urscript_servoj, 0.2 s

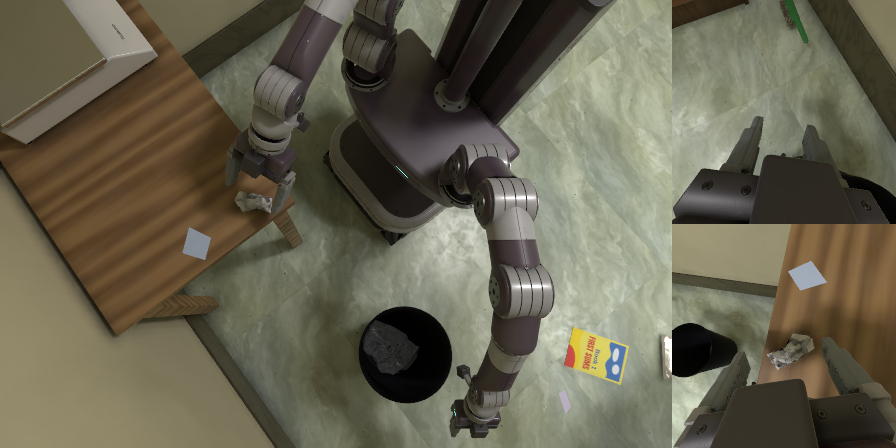R joints -21 -2 7 99 -1 41 1, 474 -34 688, 53 19 -82, 34 -94 1, 94. L joints 53 42 25 75 4 4 -5, 416 656 366, 34 44 -83, 79 -61 0, 52. Torso joints 169. Camera 481 224 1477, -11 -14 -98, -79 61 0
servoj([-0.3615, -0.0345, 0.1236, 1.7328, -0.0175, 0.7151, 0.0167]) # right
rq_move(1) # right
servoj([0.9215, 0.7282, 0.4356, 1.3030, 0.0752, 0.0769, -0.0817]) # left
rq_move(114) # left
set_torso([0.169])

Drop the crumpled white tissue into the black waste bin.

servoj([-0.3525, -0.0309, 0.1370, 1.7471, -0.0119, 0.6843, 0.0053]) # right
rq_move(0) # right
